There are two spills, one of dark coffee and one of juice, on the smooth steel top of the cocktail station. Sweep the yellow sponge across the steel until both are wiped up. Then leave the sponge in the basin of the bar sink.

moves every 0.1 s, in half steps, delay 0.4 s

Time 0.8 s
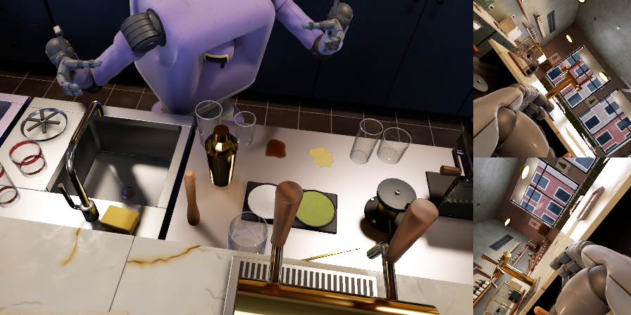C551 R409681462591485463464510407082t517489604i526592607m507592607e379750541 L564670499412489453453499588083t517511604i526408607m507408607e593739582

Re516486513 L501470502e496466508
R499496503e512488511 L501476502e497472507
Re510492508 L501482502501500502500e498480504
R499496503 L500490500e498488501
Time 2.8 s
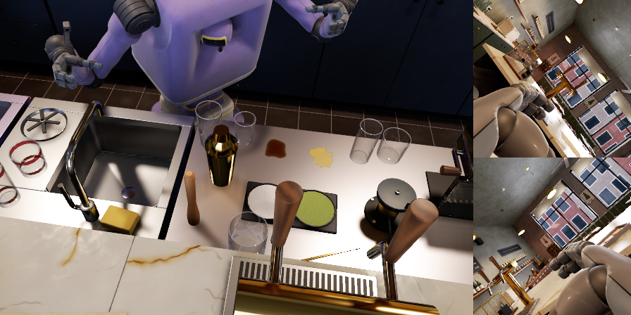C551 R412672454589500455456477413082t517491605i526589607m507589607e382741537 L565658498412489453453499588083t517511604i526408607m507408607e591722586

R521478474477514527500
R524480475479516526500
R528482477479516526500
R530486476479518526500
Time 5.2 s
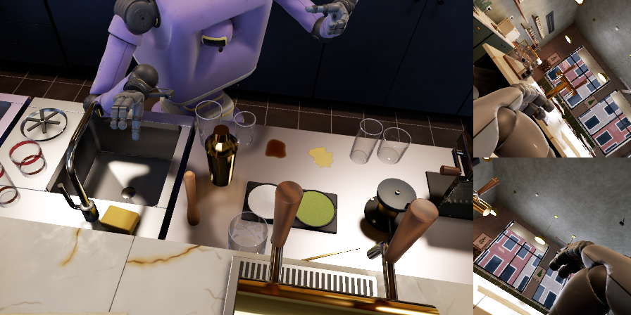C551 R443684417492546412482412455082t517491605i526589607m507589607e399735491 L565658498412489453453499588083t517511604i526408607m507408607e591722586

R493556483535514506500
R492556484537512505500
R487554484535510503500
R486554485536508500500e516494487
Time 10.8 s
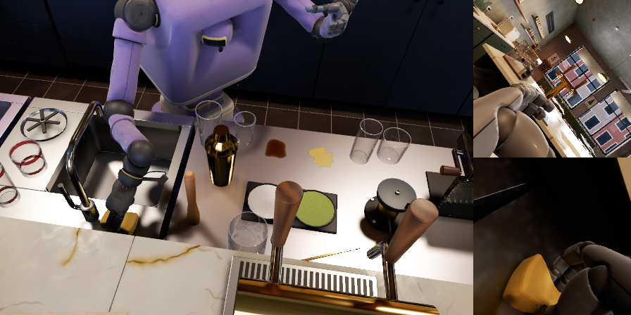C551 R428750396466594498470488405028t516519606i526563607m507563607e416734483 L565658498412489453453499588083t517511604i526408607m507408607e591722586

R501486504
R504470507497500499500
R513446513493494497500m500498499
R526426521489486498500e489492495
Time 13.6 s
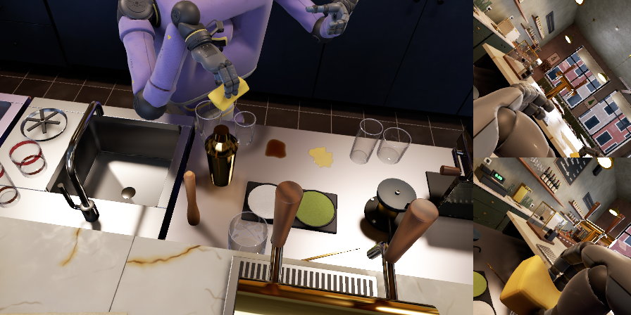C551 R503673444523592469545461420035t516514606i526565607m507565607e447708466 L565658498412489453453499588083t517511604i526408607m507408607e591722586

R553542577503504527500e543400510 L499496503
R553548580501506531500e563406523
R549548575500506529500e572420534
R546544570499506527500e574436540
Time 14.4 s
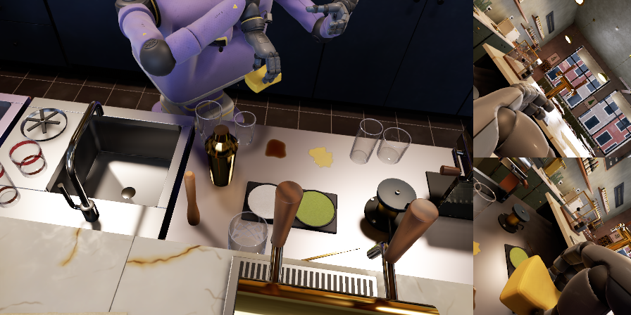C551 R527687475490596473553482417035t516514606i526565607m507565607e457666465 L565658498412489453453499588083t517511604i526408607m507408607e591722586

R498498501
hold
R498498501
hold
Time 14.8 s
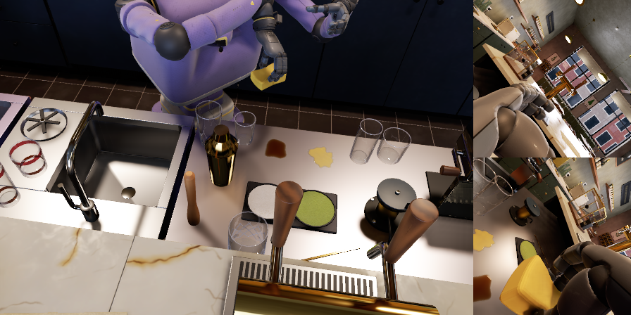C551 R532692483479594473552487416035t516514606i526565607m507565607e466658472 L565658498412489453453499588083t517511604i526408607m507408607e591722586

hold
hold
hold
R502508499500498500500
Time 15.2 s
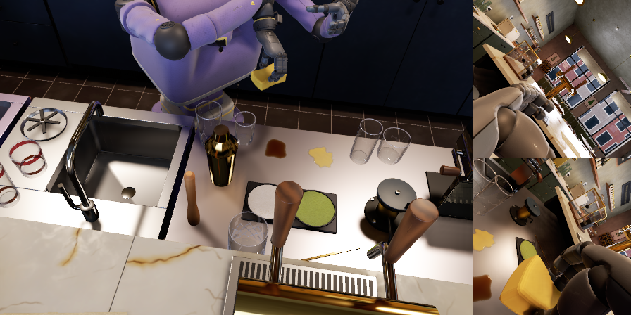C551 R532692483479594473552487416035t516514606i526565607m507565607e467658472 L565658498412489453453499588083t517511604i526408607m507408607e591722586

R508522495500496500500e498506497
R518542488500492500500e503514498
R527560482499490498500e507528496
R533578478500488500500
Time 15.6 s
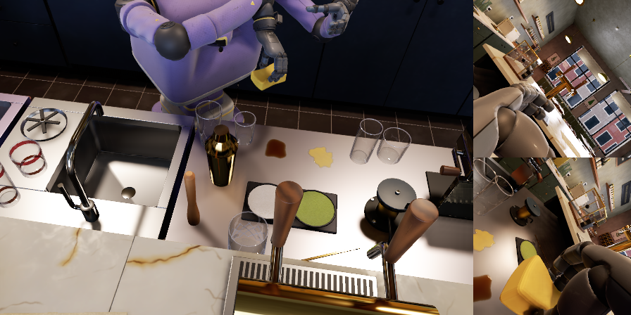C551 R532692483479594473552487416035t516514606i526565607m507565607e467658472 L565658498412489453453499588083t517511604i526408607m507408607e591722586

R538584475500486500500
R541588475500484500500
R541588475502484499500
R537580476501486497500e511544502
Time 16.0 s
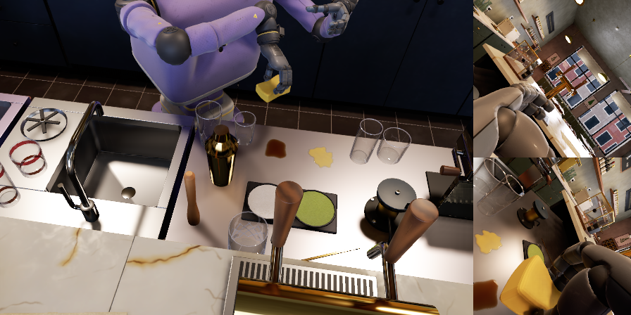C551 R537703480481594472557487419035t516514606i526565607m507565607e467661471 L565658498412489453453499588083t517511604i526408607m507408607e591722586

R530568480499488498500
R521548489499490498500
R514528493
R504510495500498500500
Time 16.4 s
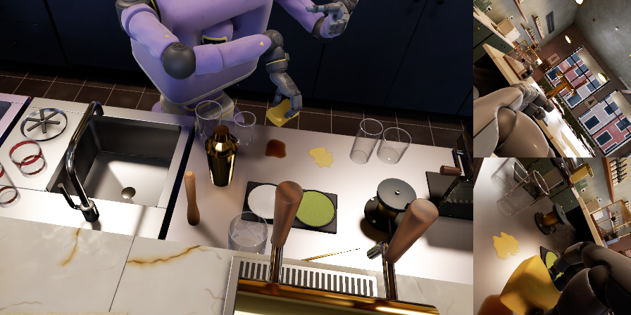C551 R547723474484594470566488426035t516514606i526565607m507565607e470672471 L565658498412489453453499588083t517511604i526408607m507408607e591722586

R500502500
hold
hold
R509504499502496499500
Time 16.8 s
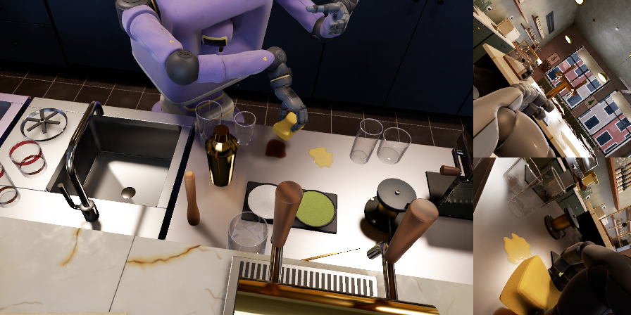C551 R551732471486594469570487430035t516514606i526565607m507565607e472678472 L565658498412489453453499588083t517511604i526408607m507408607e591722586

R523512499502492499500
R548526500500486500500
R568538498499482498500
R574546497499478498500
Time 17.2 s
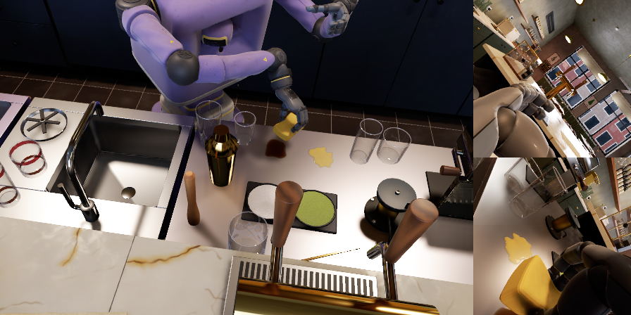C551 R552732471486594469570488430035t516514606i526565607m507565607e472679472 L565658498412489453453499588083t517511604i526408607m507408607e591722586

R567548499500478500500e541532537
R531548504e523528523
R493544507e501526504
R454530511501510497500e481518486
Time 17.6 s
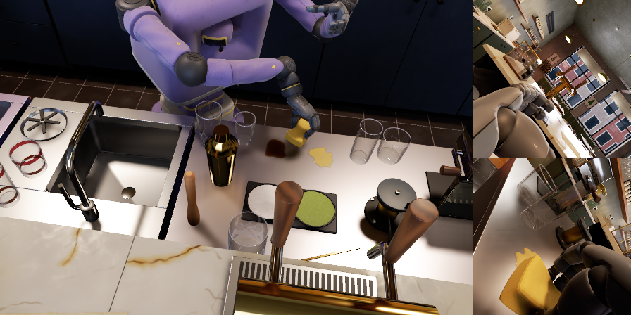C551 R564740471489594468578488438035t516514606i526565607m507565607e477683475 L565658498412489453453499588083t517511604i526408607m507408607e591722586

R431514514501524497500e474508479
R414508518500534500500
R408504520501538502500
R412502515501536502500
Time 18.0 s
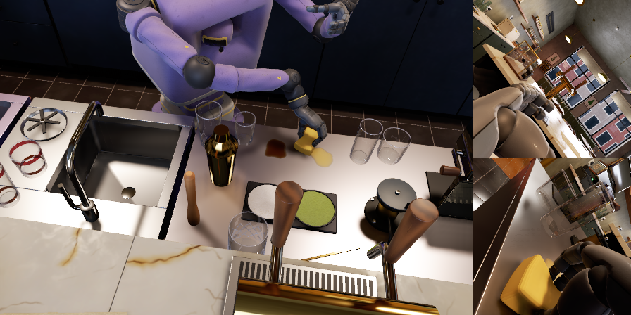C551 R568750471492594467582488444035t516514606i526565607m507565607e482689480 L565658498412489453453499588083t517511604i526408607m507408607e591722586

R420502502501534502500
R445502474501532502500e482504488
R467502445501530502500e487500492
R487502429501524502500e492500496
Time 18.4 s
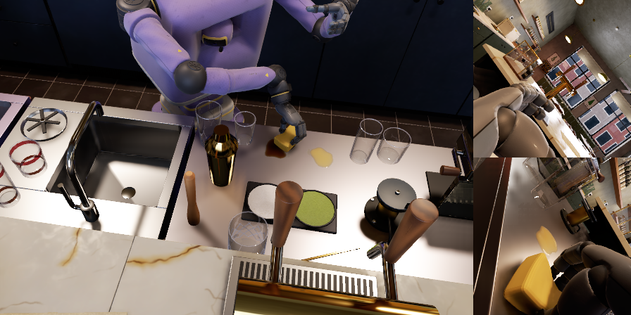C551 R551751475485594470566487426035t516515606i526565607m507565607e476690475 L565658498412489453453499588083t517511604i526408607m507408607e591722586

R502500427500516500500
R523500447498498501500
R540500469498480501500
R552498485500468500500
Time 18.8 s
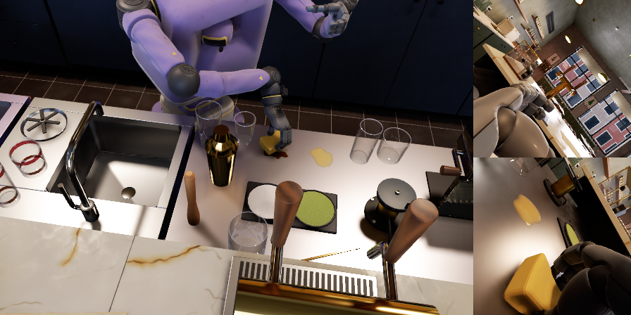C551 R542751468479594474549487414035t516514606i526565607m507565607e472691472 L565658498412489453453499588083t517511604i526408607m507408607e591722586

R559498488500462500500
R563498490500460500500
R563498490502460499500
R562498493501460497500e523500516
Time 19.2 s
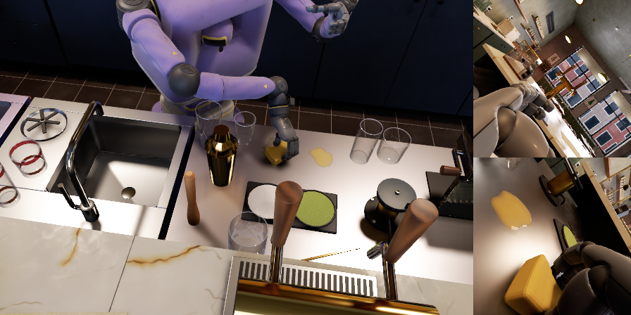C551 R547751459479594473551487415036t515514606i526565607m507565607e472691473 L565658498412489453453499588083t517511604i526408607m507408607e591722586

R559498492499460498500
R561498491499460498500
R563498490502460499500
R564498492502460499500
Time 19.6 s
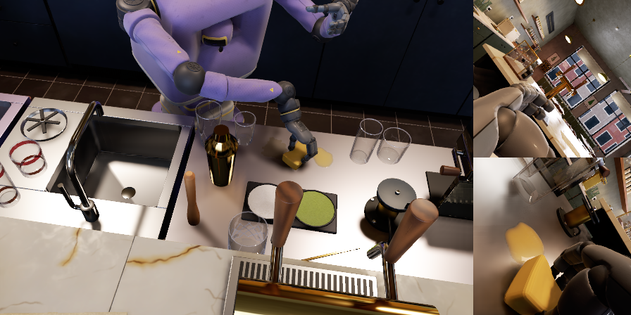C551 R560751456486594469573488432036t515514606i526565607m507565607e476691475 L565658498412489453453499588083t517511604i526408607m507408607e591722586

R563496494499460498500e545532554
R559496509499466498500e549534564
R549500528499476498500e552522569
R537498552499486498500e540508550
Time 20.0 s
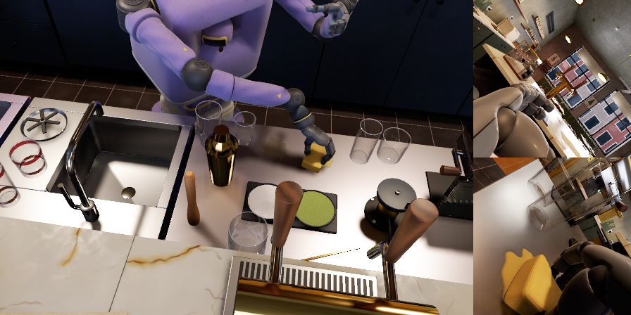C551 R575751453497594467590488459036t515514606i526565607m507565607e481691480 L565658498412489453453499588083t517511604i526408607m507408607e591722586

R523498568500496500500e519502528
R495500561500506500500e491506489
R466500544500516500500e469510463
R439498528502524499500e452510445
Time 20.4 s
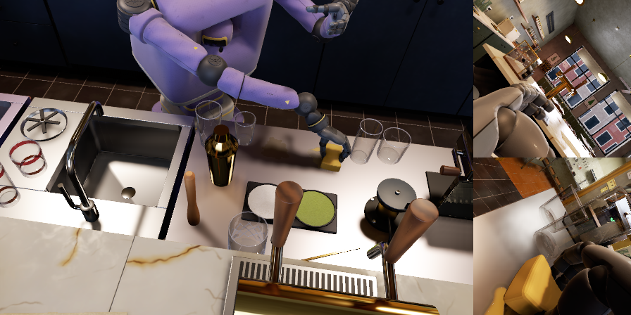C551 R587751456505594466597487479036t515514606i526565607m507565607e491696491 L565658498412489453453499588083t517511604i526408607m507408607e591722586

R423500522502530499500 L496498501
R414500518500534500500
R409498519501536502500
R414482515501534502500
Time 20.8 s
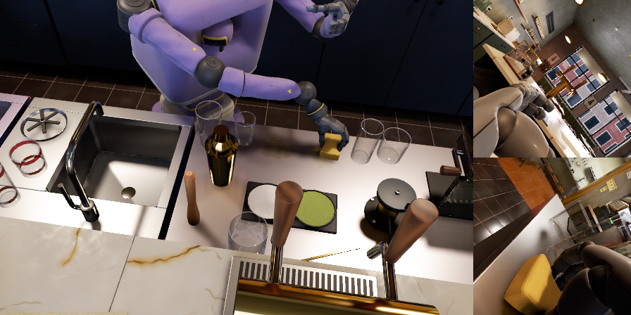C551 R587751466503594466596487475036t515514606i526565607m507565607e489697490 L565658498412489453453499588083t517511604i526408607m507408607e591722586

R423454507501528502500
R431426500500522500500e465464465
R436408497500518500500e466452467
R440404496500516500500e470452472
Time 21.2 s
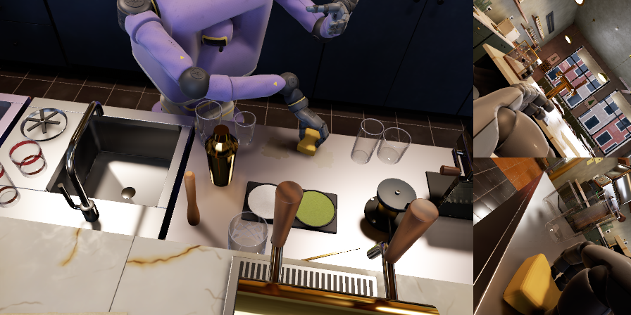C551 R571751471496594466588487454036t516514606i526565607m507565607e478698479 L565658498412489453453499588083t517511604i526408607m507408607e591722586

R443408494501516502500e473452477
R453424495501514502500e479452483
R468448499500508500500e486466490
R481472500500504500500
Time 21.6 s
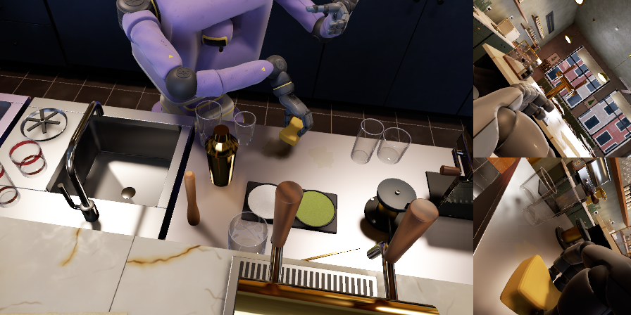C551 R554735471490594468578487439036t516514606i526565607m507565607e470692472 L565658498412489454453499588083t517511604i526408607m507408607e591722586

R493488500
hold
hold
hold
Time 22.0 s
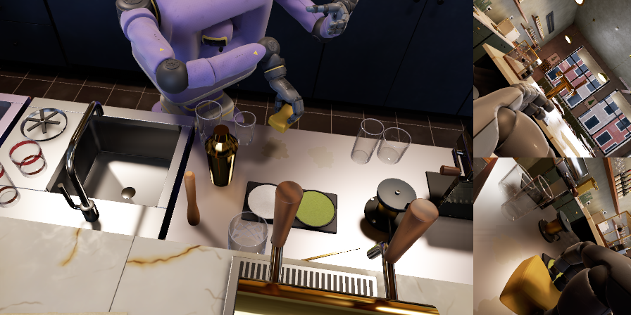C551 R546722471488594469573487433036t516514606i526565607m507565607e465683468 L565658498412489453453499588083t517511604i526408607m507408607e591722586

R488488500
R477476498
R460456493501502502500
R445440489
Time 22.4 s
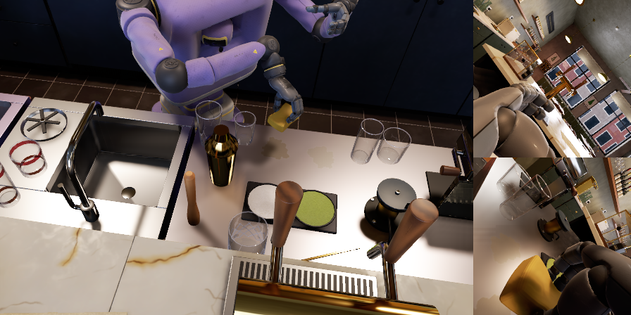C551 R546721470487594469573488432036t516514606i526565607m507565607e465682468 L565658498412489453453499588083t517511604i526408607m507408607e591722586

R432426487501502502500
R423422488502502503500e436462480
R417426487502502503500e431460483
R414430485502502503500
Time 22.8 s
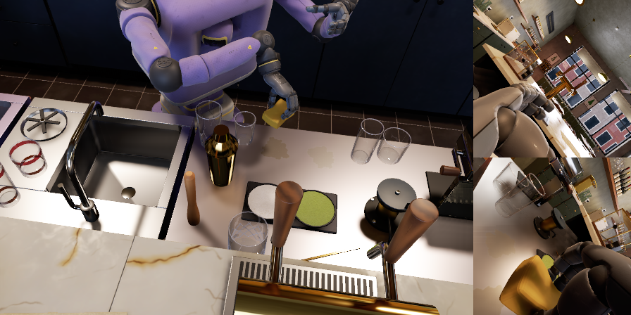C551 R540715469487594470572488432036t516514606i526565607m507565607e461680466 L565658498412489453453499588083t517511604i526408607m507408607e591722586

R408438484503504505500
R402448483506504506500e409460495
R400462482506504506500e405468500
R395472483506506506500e402486504
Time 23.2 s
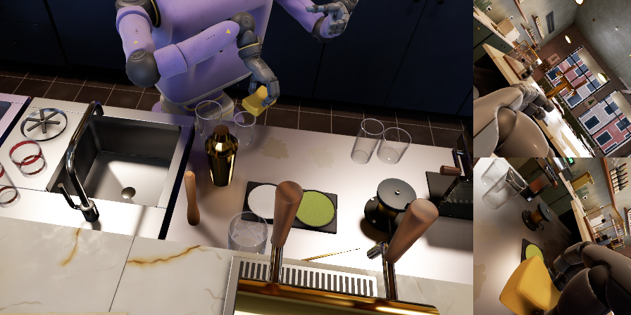C551 R524699466485594471572490431036t516514606i526565607m507565607e448672462 L565658498412489453453499588083t517511604i526408607m507408607e591722586

R394490481507506507500
R394506481507506507500
R398526483507506507500
R402542483506504506500
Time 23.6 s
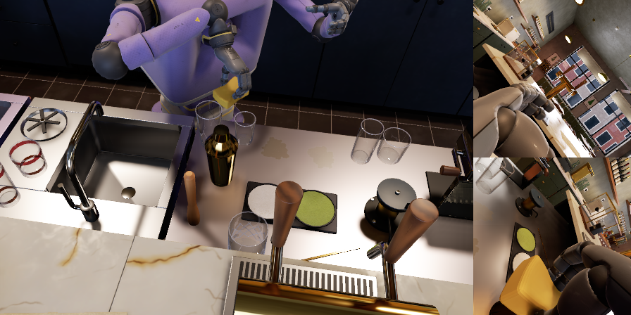C551 R505690463482595474570495429036t516514606i526565607m507565607e429665460 L565658498412489453453499588083t517511604i526408607m507408607e591722586

R411556484505504504500
R416566486503504505500
R425572487502502503500
R432578487504502502500
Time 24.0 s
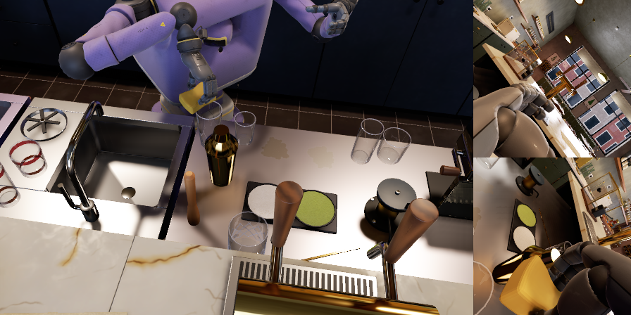C551 R480693458475595481567502426036t516514606i526565607m507565607e407668463 L565658498412489453453499588083t517511604i526408607m507408607e591722586

R435584488
R437584488501502502500
R438586490501502502500
R440588489
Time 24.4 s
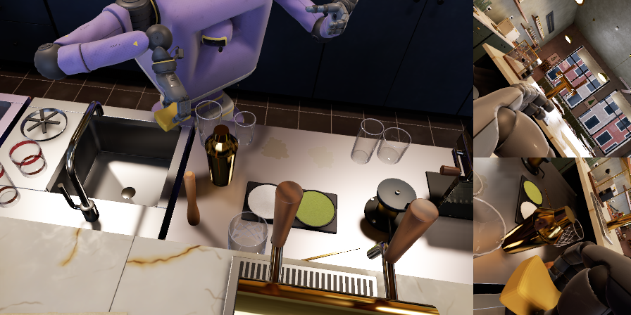C551 R462708455473595484565506425036t516514606i526565607m507565607e387676472 L565658498412489453453499588083t517511604i526408607m507408607e591722586

R443590490501500502500
R447592489501502502500
R453596490503502501500
R458598491
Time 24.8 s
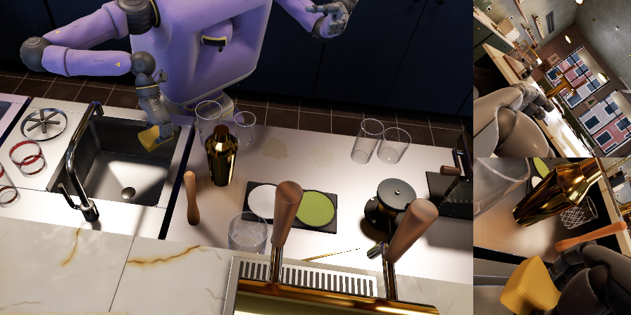C551 R449727452471595485564508424036t516514606i526565607m507565607e372680484 L565658498412489453453499588083t517511604i526408607m507408607e591722586

R467600493
R475600495501502502500
R481602496
R486604497
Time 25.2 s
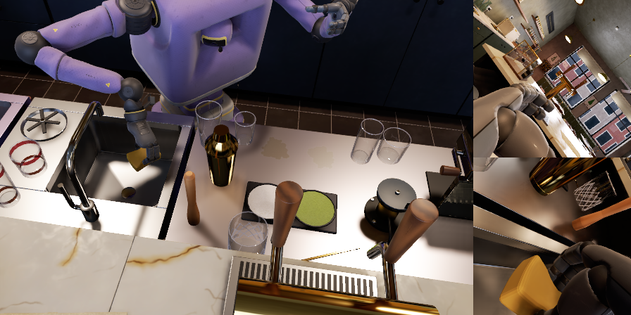C551 R438748449470594487564510423035t516514606i526565607m507565607e367679491 L565658498412489453453499588083t517511604i526408607m507408607e591722586

R489606498500502500500
R491602497501502502500e544544461
R493590497e543542467
R498568497e536532474
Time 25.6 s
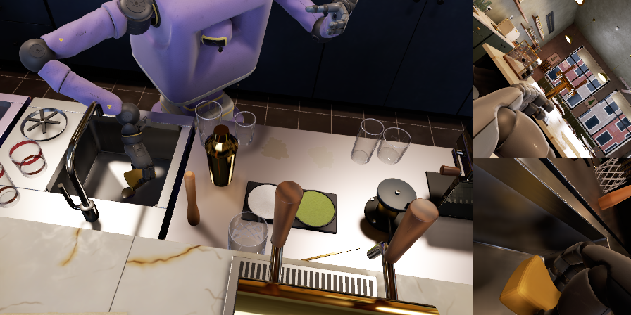C551 R432771447469594488563511423035t516514606i526565607m507565607e370683487 L565658498412489453453499588083t517511604i526408607m507408607e591722586

R498548504
R499530503
R499512503
hold
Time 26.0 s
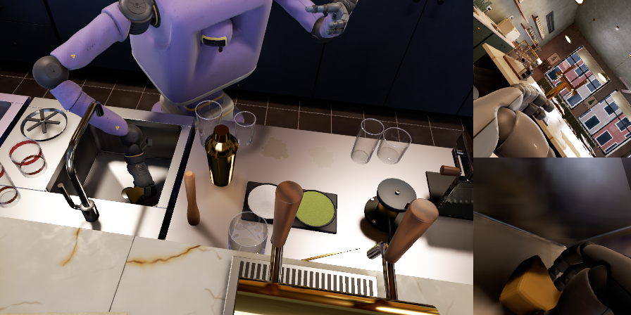C551 R430792446468594489562512423035t516514606i526565607m507565607e378692480 L565658498412489453453499588083t517511604i526408607m507408607e591722586

hold
hold
Rt501501500i500502500m500502500
Rt501491501i500511500m500511500
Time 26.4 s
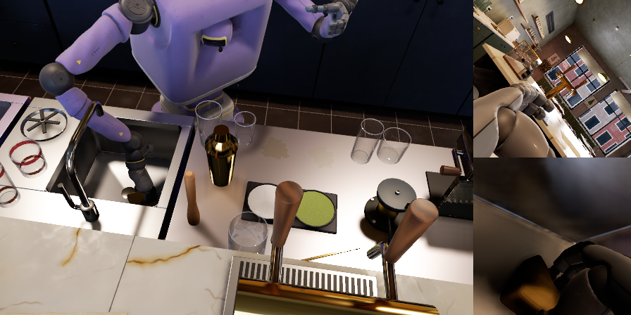C551 R430798446468594489562512423035t516514606i526565607m507565607e382696478 L565658498412489453453499588083t517511604i526408607m507408607e591722586

Rt501485500i500517500m500517500
Rt501486499i500516499m500516499
Rt500489499i500511499m500511499
Rt500495499i500504499m500504499
